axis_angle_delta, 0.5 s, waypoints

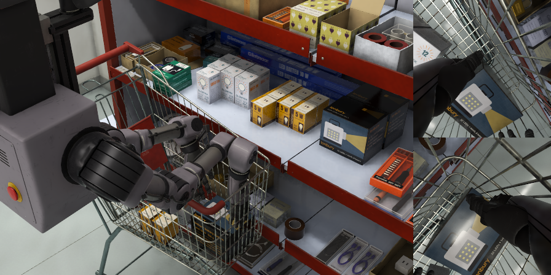R 568 -66 243, -5 72 -69, -8 -69 -72, 40, tips 68 88 87, 30 138 102, 5 147 109, -20 140 103, -43 118 90. L 598 -3 252, -2 -93 -38, 0 -38 93, 28, tips 56 -104 74, 30 -140 101, 5 -153 102, -20 -145 97, -44 -119 89. Base. Camera -452 -921 1417, 60 55 -57, 66 -75 -3

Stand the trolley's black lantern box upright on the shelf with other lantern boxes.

right position: 0.5 0.1 -2.0; rotation: -0.99 0.06 0.09 7.1; gripper: 4.0; thumb: 0.0 0.0 0.0; index: 0.0 0.0 0.0; middle: 0.0 0.2 -0.2; ring: 0.0 0.0 0.0; little: 0.0 0.0 0.0
left position: -0.1 0.2 -0.8; rotation: 0.15 -0.99 -0.07 0.5; gripper: 2.8; thumb: 0.0 0.0 0.0; index: 0.0 -0.3 -0.4; ring: 0.0 0.0 0.0; little: -0.1 -0.2 -0.3
base: 0.0 0.0 0.0
